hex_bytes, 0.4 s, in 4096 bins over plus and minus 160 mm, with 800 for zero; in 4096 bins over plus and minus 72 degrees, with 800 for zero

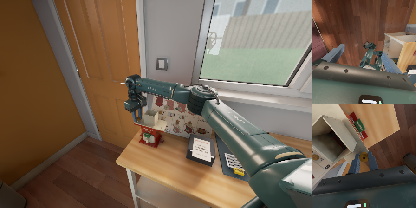R -102 348 472, 0 100 0, -66 0 -75, 24. L -523 72 -38, 0 100 0, 63 0 78, 110. Base. Head -21 29. Camera 499, 0 48 88, 100 0 0

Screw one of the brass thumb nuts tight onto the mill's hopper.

7FA7F6798800800800DF2800800800800800800000800800800800800
